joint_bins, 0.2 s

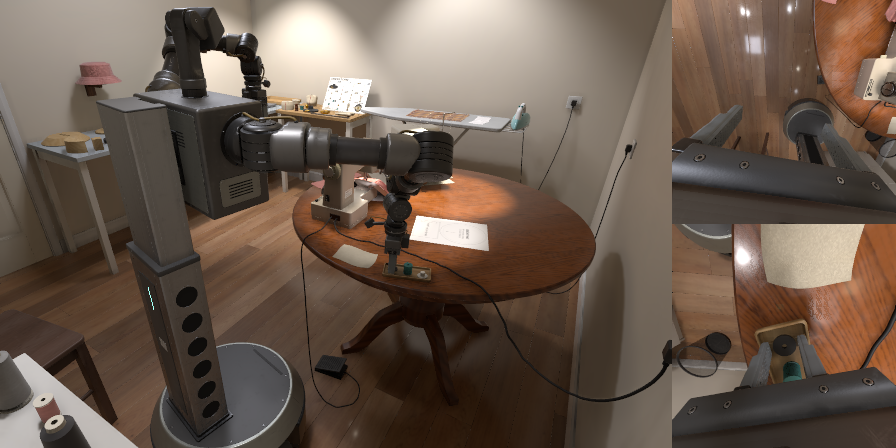R joints 90 54 -125 109 -57 -11 -158, 427 -396 775, 0 0 -100, 87 49 0, 38. L joints 140 42 -135 101 -75 32 140, 501 388 1113, 0 0 -100, 0 -100 0, 110. Torso joints 722. Base. Camera -447 -986 1448, 64 62 -45, 69 -72 0

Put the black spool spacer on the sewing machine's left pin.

126 127 128 126 129 128 127 87 128 128 128 128 128 128 128 255 128 128 128 128
